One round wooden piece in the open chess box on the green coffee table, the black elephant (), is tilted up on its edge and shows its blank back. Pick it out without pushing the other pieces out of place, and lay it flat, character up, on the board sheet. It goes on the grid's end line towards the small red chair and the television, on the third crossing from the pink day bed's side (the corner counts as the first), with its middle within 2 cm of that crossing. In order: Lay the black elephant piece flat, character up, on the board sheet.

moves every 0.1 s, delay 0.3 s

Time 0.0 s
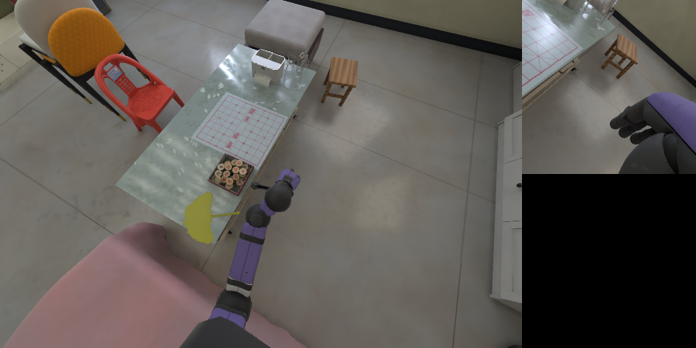C569 R520675304500600500548499588093t515490622i521603619m504605623r487605619l472601598e479648207

hold
Rm500499500
Ri498500500m500485501r500493502l500498501
Ri496500500m500461494r500464501l501481507
Ri495500500m501443477r501442485l504457503
Rm502451466r503441464l509441481
Rm502473472r504464463l509454467
Rr502486474
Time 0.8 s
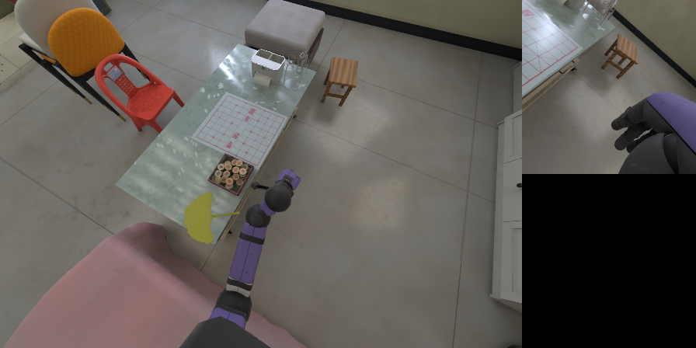C569 R520675304500600500548499588084t515490622i518603619m504576621r487581622l472589604e479648207

Rm501497494l503494489
Rt500501500i500499500r501499495l502498495
R498502506499498499500t500509500i499492502r501499497l501499497
R495505516498495498500t500512500i499490503
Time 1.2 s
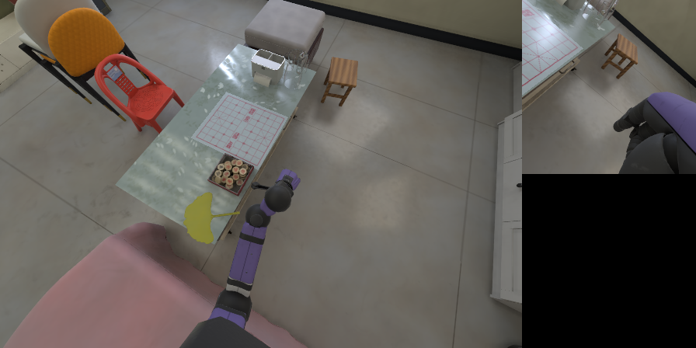C569 R520675304500600500548499588065t515490622i516603619m506537589r491532582l481534574e479648207

R490509529497490498500t500511500r500500498
R485513538496486497500t500511500i500493502
R479515542495484497500t500511500i500490502
R473515545496482497500t500510500i500489501
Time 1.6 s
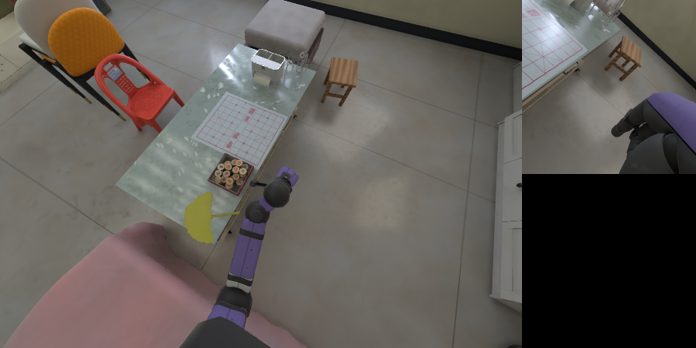C569 R519676308502600499543500590051t515500622i515595621m507536587r492531579l482532571e479648209

R469515544496481498500t500507500
R466515539496480499500t500505500i500494500
R463514535496480501500t500499500i500493500m500500499l501500499
R461513530496481502500t501511498i502480499m500499496r500499496l501499497
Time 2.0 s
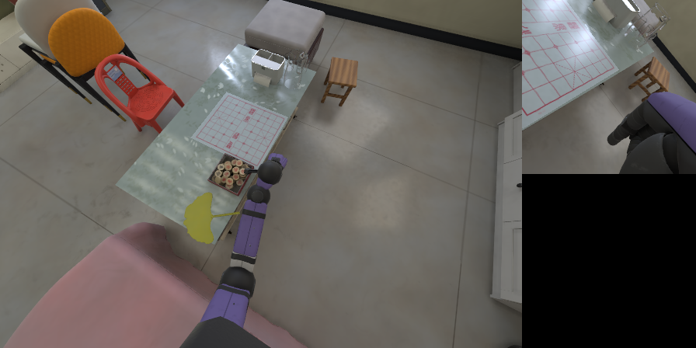C569 R510683325508599493521506598032t515512622i515583623m507536587r492532578l482532571e482644221

R459512525495481503500t500501500i500501500m499500500r499500500l501500500
R457510520495481503500t500505499i500498500m500500501r499500500
R457508516496481504500t500496500i499510500r500500502l500501502
R456507510495481505500m500500501
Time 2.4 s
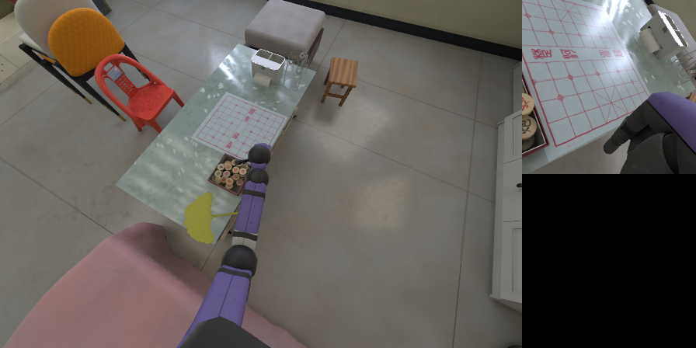C569 R495688339510599488493512599018t516519621i516569623m507536585r492531576l482532569e483638234

R457505504494481506500
R456502500494482507500
R457499495494482508500r500500499
R458497490493482508500
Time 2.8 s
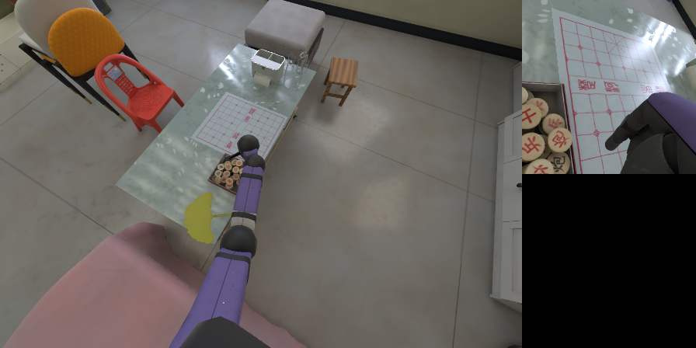C569 R477692345509598483466519592025t515517621i515578623m506536587r491531579l482532571e483630246

R460494486493483508500
R460491482492484509500
R463489478492484509500
R468487477492485508500
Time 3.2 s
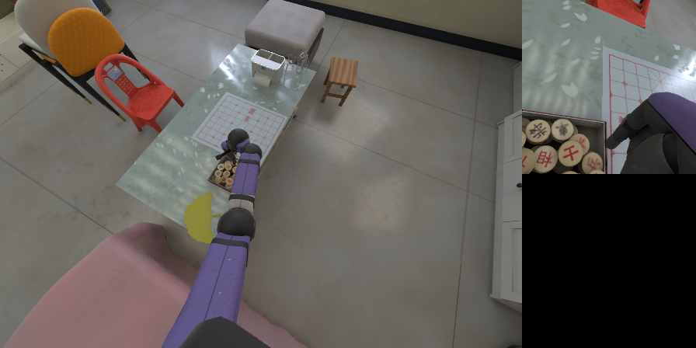C569 R460691342505597476442522578026t516516621i515579623m506536587r491531578l482532571e482621257

R475488479493488507500
R481489482494491506500
R489493488496494504500
hold
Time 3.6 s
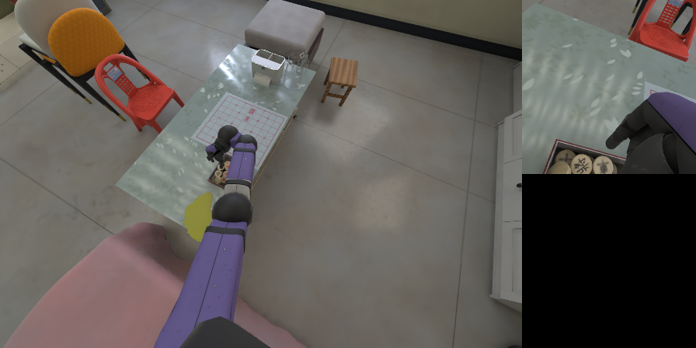C569 R445687333500594467424522562026t516516621i515579623m506536587r491531578l482532570e481612265

R499499498
hold
hold
hold
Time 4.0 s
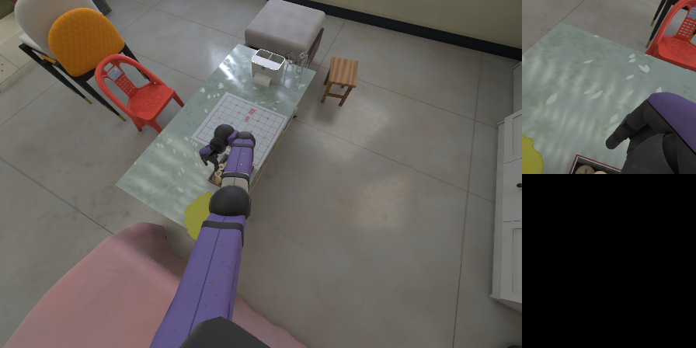C569 R441684329499593463419521555026t516516621i515579623m506536587r491531578l482532570e480607268

R500502501
R500508500e500507500
R500516500e500516500
R500524499e500522500
R500527500e500521501
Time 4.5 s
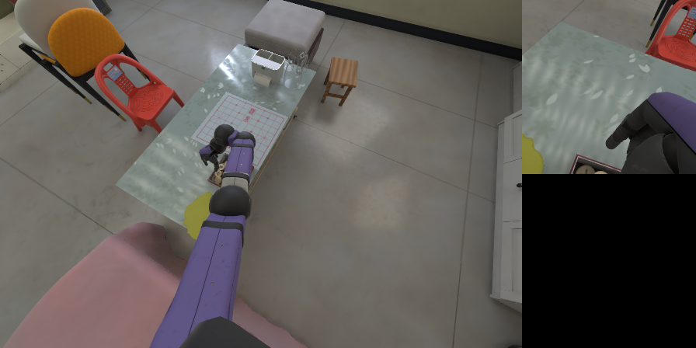C569 R441684329498593463419521555026t516516621i515579623m506536587r491531578l482532570e480607268

R500524501e500521500
R500522500e500522500
R500521500e500522500
R500521500e500522500
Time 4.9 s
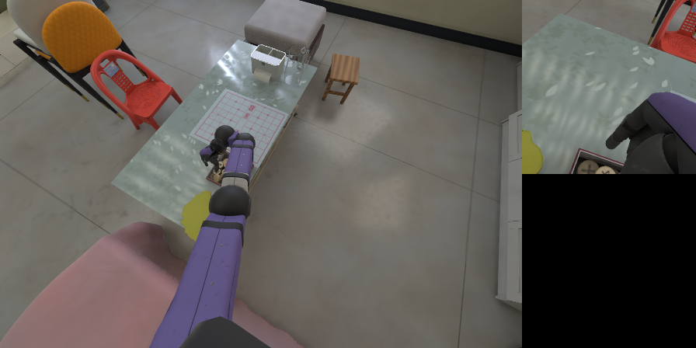C569 R441686329498593462419521555026t516516621i515579623m506536587r491531578l482532570e480606268

R500521500e500522500
R500521500e500522500
R501518500e500521500
R500512500e501518500
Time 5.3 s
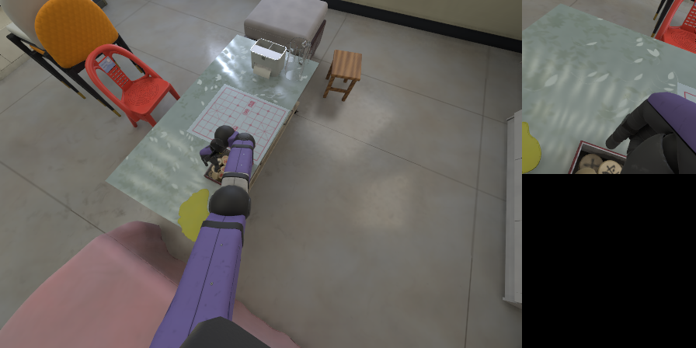C569 R441686329498593463419521555026t516516621i515579623m506536587r491531578l482532570e480606268

Re500510500
hold
hold
hold
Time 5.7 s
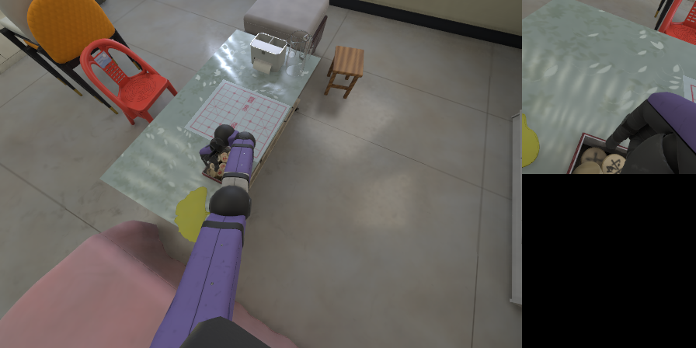C569 R441684329499593463419521555026t516516621i515579623m506536587r491531578l482532570e480606268

hold
R501508500
R501515500
R501518499499500500500
R500516498
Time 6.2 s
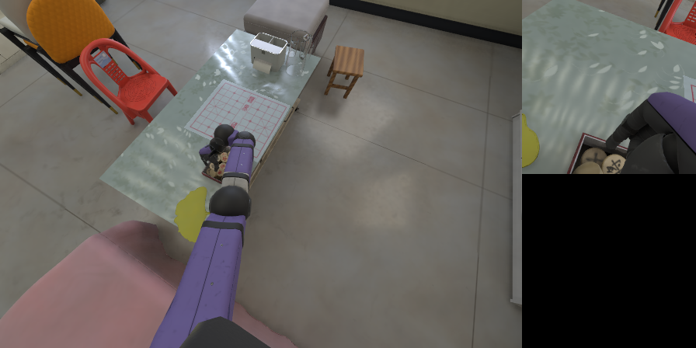C569 R441684329499593463419521555026t516516621i515579623m506536587r491531578l482532570e480607268

R500513498
R500511496
R500509496
R500508497
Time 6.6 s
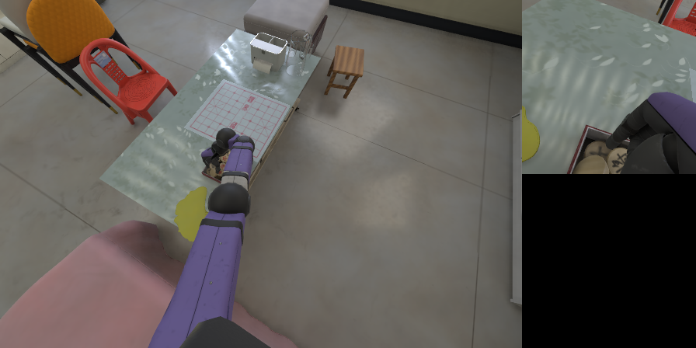C569 R441690329498592462419521555026t516516621i515579623m506536587r491531578l482532570e480605269

R499506498
R499505498
R500503499
hold
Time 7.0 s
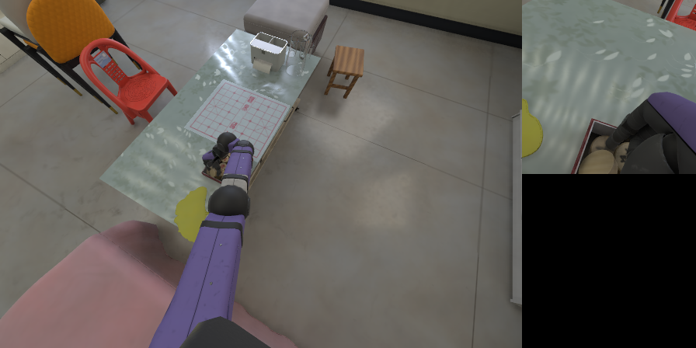C569 R441694327498592462419521555026t516516621i515579623m506536587r491531578l482532570e479607268

hold
hold
Rt500503500i500495500
Rt500504500i500494500
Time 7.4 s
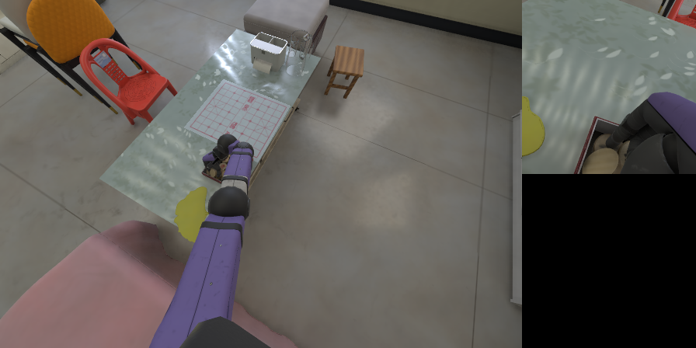C569 R441696327498592462419521555026t516516621i515579623m506536587r491531578l482532570e479608268

Ri500494500
hold
Ri499497500
Rt499502500i499502500
Rt499499500i500501500
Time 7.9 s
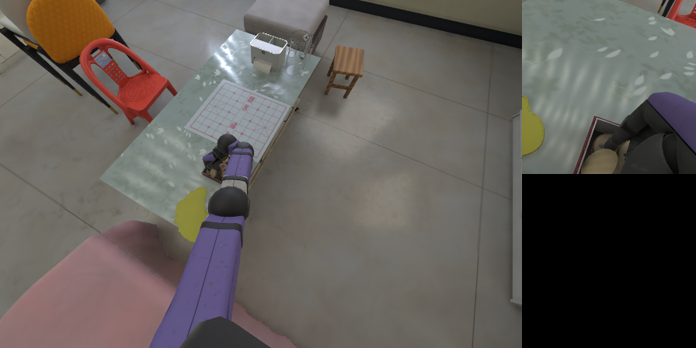C569 R441696327498592462419521555020t516519622i515574623m506536587r491531578l482532570e479608268

Rt500503500i501496500m500500499r500500499l501500499
Rt500509499i501489499m500499496r500499496l501499497
Rt501512497i502487498m500498496l502499496
R500500500i501488498m500498496r500499496l502499496
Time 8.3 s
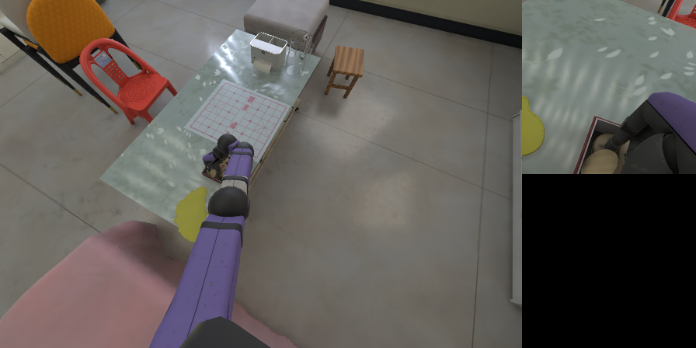C569 R441696327498592462419521555020t515520622i515574623m506536587r491531578l482532570e479608268

R500498500t501513497i501487498m500498496r500499496l502500496
R500494500m500498496r500499496l501499496
R500491500m500499496r500499496l501499496
R500490500501500500500m500499496r500499496l501499496
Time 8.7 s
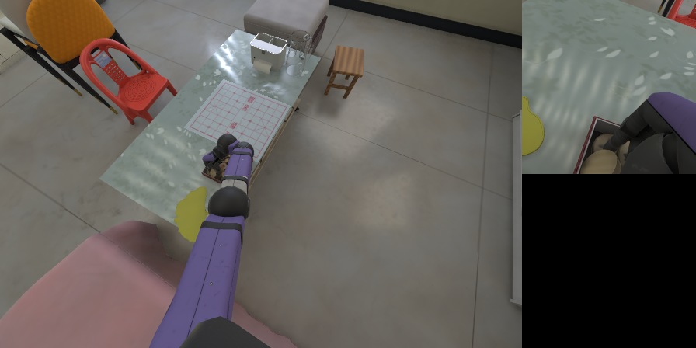C569 R441696327498592462419521555016t515521621i516571623m506534583r492530575l483531566e479608268

R500490500503499499500m500499496r500499496
R499490499505498497500m500499496r500499496l500500498
R498489500508497495500m500499496r500499496l500501498
R497489503511497495500
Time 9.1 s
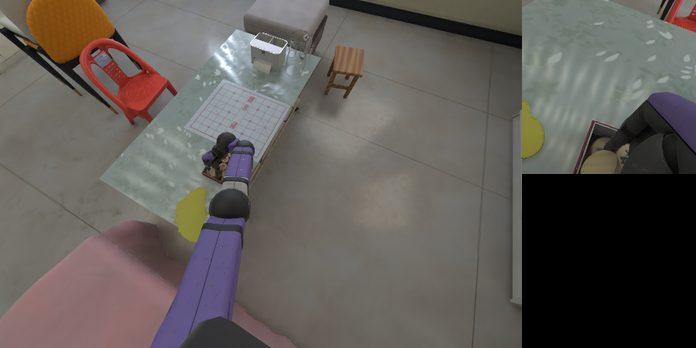C569 R441692327499593463419521555016t515521622i515571623m506533578r492529570l484530561e480610266

R496490506513496495500m500500497r500500497l500501499
R495492507514496495500
R494493509515495495500
R493494510516495495500m500501498r500501498
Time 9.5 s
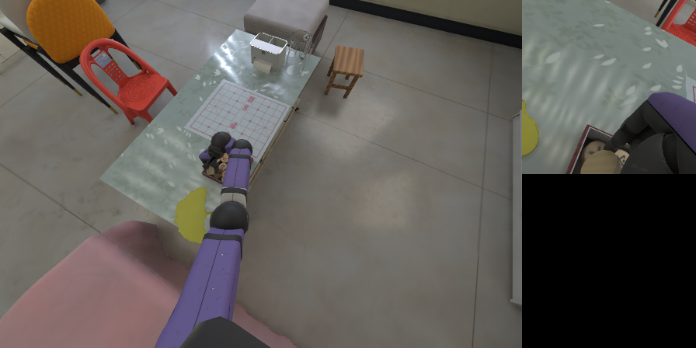C569 R441688328505596474419519555015t515521622i515571623m507532573r492528566l483531558e478619259

R493494510517495495500
R494496510517495495500
R494498509518495494500
R494499510518495494500
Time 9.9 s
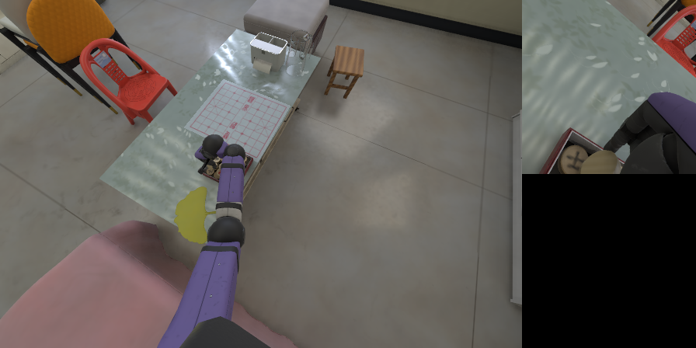C569 R439685332513599495416514553015t515521622i515571623m507532571r492528565l483531557e475627251

R493499509518494494500
R494500511518494495500
R495501511518495495500
R495502511518495494500
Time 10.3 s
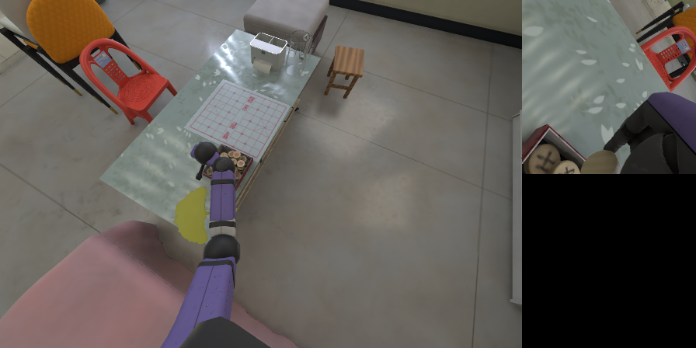C569 R436683337520596521413508549015t515521622i515571623m507533570r492529564l483531557e471635240

R494502510518495494500
R494502511519495494500
R495502511519494494500
R495503511518494494500
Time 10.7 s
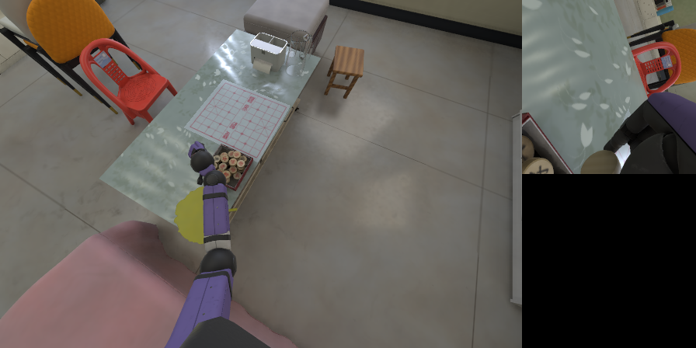C569 R434683343525586545410503544015t515521622i515571623m507533570r492529564l483531557e468640231

R495503510517495495500
R496502510515496496500
R497501507512497496500
R497501506509497497500
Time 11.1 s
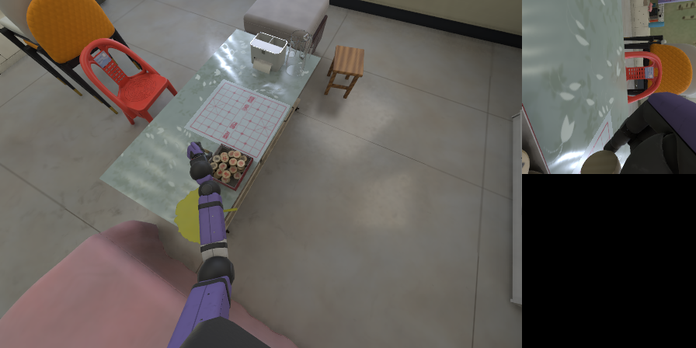C569 R432683348527569567407501537015t515521622i515571623m507533570r492529564l483531557e467642226

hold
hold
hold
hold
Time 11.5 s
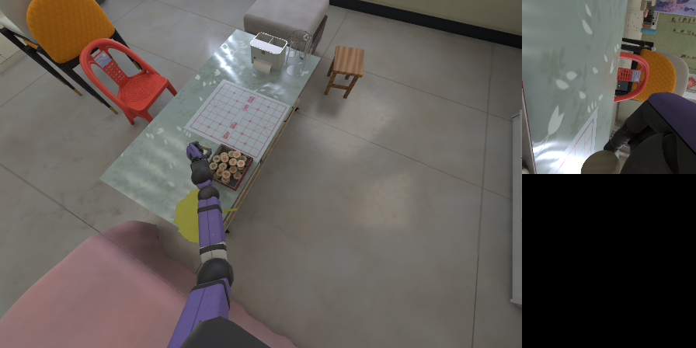C569 R430683352527554579405500532015t515521622i515571623m507533570r492529564l483531557e466643225

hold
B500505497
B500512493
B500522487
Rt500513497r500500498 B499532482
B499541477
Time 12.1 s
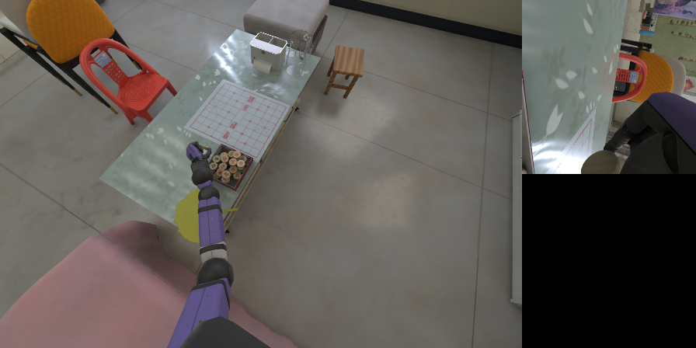C569 R430684352527554580405500532015t515521622i515571623m507533570r492529564l483531557e466643225

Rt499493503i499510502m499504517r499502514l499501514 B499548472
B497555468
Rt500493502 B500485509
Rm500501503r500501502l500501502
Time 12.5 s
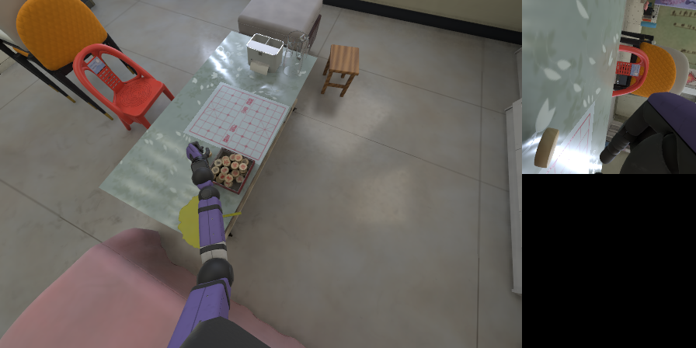C569 R430684352526554580405500532000t515533619i516559621m507533570r492529564l483531557e466643225

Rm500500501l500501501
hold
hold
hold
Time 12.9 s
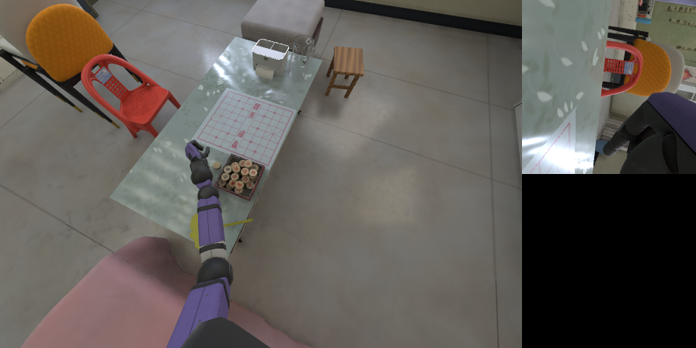C568 R428681353526553581405499532013t515525622i515570623m506536586r491531578l482532570e467642225

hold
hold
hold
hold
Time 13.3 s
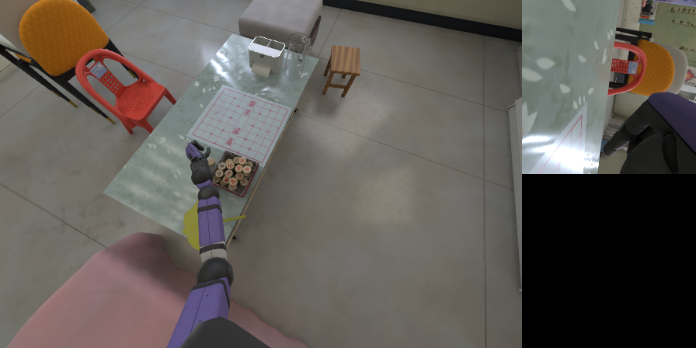C568 R429683353526553580405499532013t515525622i515570623m506536587r492531578l482533570e467643225

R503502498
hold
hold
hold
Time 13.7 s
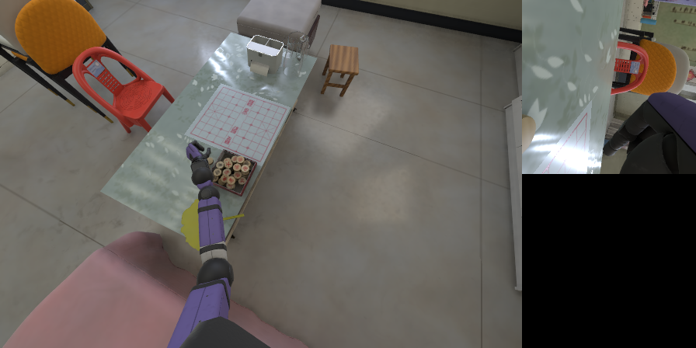C568 R430683352527553580405499532013t515525622i515570623m506536587r492531578l482533570e466643225

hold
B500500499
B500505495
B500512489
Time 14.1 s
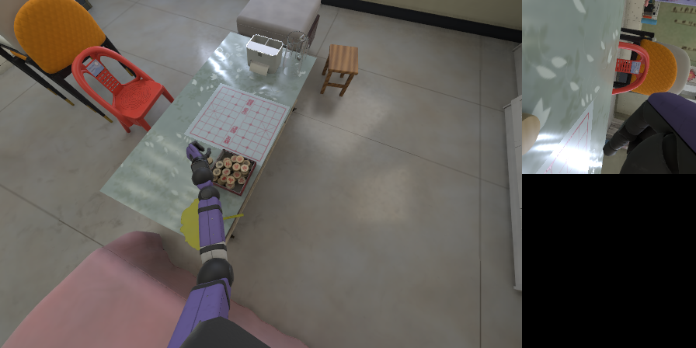C569 R430684352527553580405500532013t515525622i515570623m506536587r492531578l482533570e466643225

B499520482
B498528476
B497535470
B495542464
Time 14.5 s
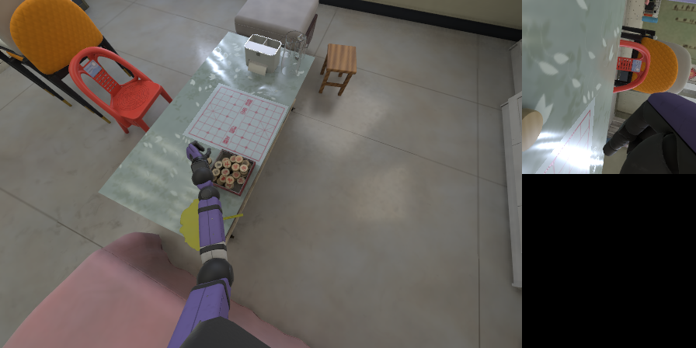C569 R431684352527554580405500532013t515525622i515570623m506536587r492531578l482533570e466643225

B493548458
B492554453
B489559450
B485564446
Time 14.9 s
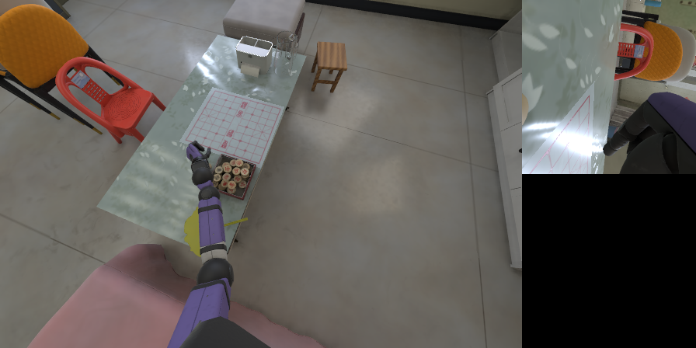C569 R430684352526554580405500532013t515525622i515570623m506536587r492531578l482533570e466643225

B482567443
B479569441
B475569439
B472569438
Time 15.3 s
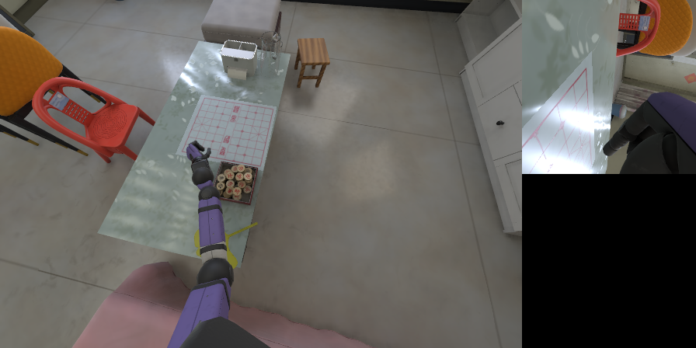C569 R430684352526553580405500532013t515525622i515570623m506536587r492531578l482533570e466643225

B469568438
B466566440
B464562441
B463558443
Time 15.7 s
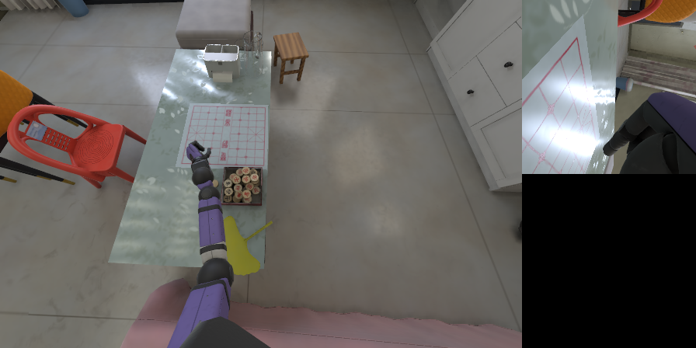C569 R430684352526554580405500532013t515525622i515570623m506536587r492531578l482533570e466643225

B463553446
B464547450
B466541454
B469536459
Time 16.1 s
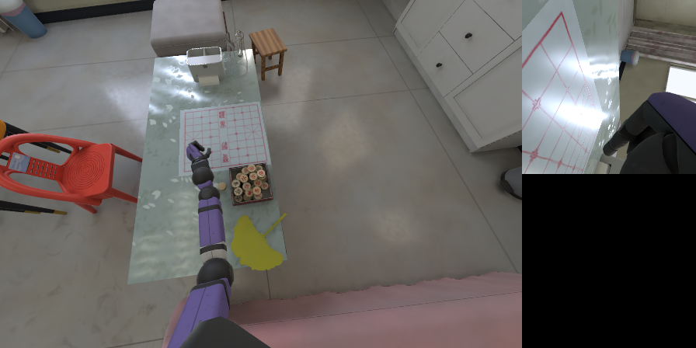C569 R430684352526554580405499532013t515525622i515570623m506536587r492531578l482533570e466643225

B472530464
B475524470
B480519476
B486514483
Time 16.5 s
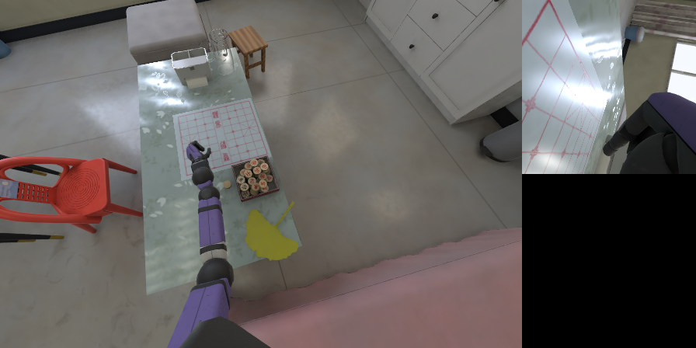C569 R430684352526554580405500532013t515525622i515570623m506536587r492531578l482533570e466643225

B491508490
hold
hold
hold
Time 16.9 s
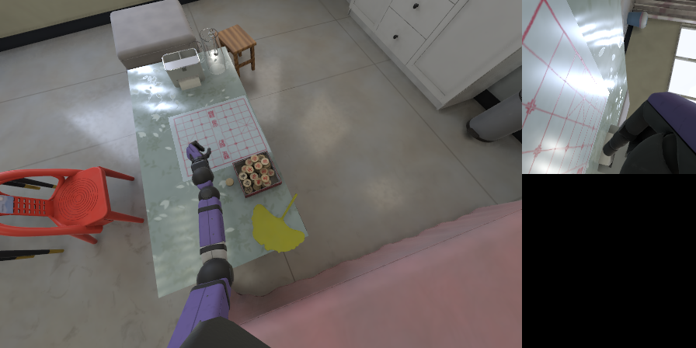C569 R430684352526554580405500532013t515525622i515570623m506536587r492531578l482533570e466643225

hold
hold
hold
hold
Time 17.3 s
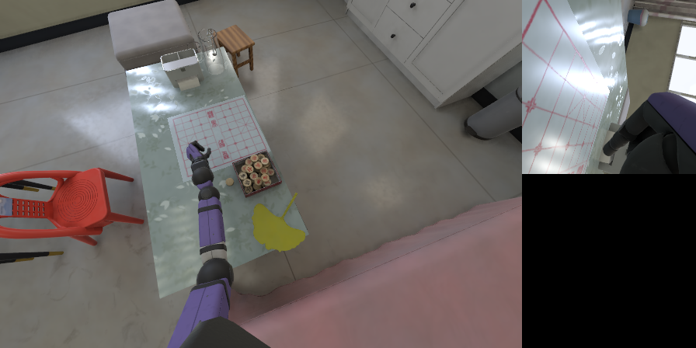C569 R430684352527554580405500532013t515525622i515570623m506536587r492531578l482533570e466643225

Rt500501500i500499500
R501500499499503502500t500492500i500508500
R502501497497506505500t500490500i500510500
R503502496496509508500
